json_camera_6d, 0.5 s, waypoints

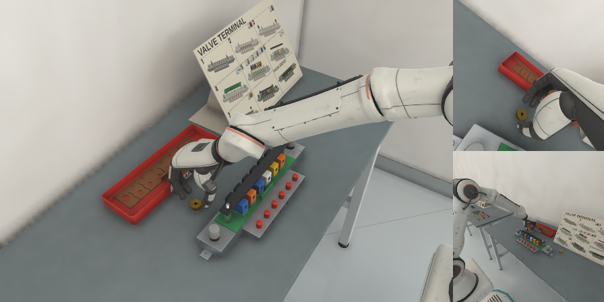R -79 114 1079, 1 72 70, -82 -39 41, 42, tips 22 35 177, 34 98 178, 9 99 178, -14 57 94, -30 56 85. Base. Camera 1695, -1 -72 -69
{"arm": {"position": [-0.079, 0.114, 1.079], "rotation": [-0.571, 0.574, -0.587, -0.821, -0.393, 0.414], "gripper": 0.042, "thumb": [0.022, 0.035, 0.177], "index": [0.034, 0.098, 0.178], "middle": [0.009, 0.099, 0.178], "ring": [-0.014, 0.057, 0.094], "little": [-0.030, 0.056, 0.085]}, "base": [0.000, 0.000, 0.000]}

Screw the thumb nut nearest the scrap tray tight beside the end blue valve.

{"arm": {"position": [-0.078, 0.131, 1.098], "rotation": [-0.563, 0.578, -0.591, -0.826, -0.388, 0.408], "gripper": 0.042, "thumb": [0.022, 0.035, 0.177], "index": [0.034, 0.099, 0.178], "middle": [0.009, 0.098, 0.178], "ring": [-0.014, 0.057, 0.094], "little": [-0.029, 0.056, 0.085]}, "base": [0.000, 0.000, 0.000]}
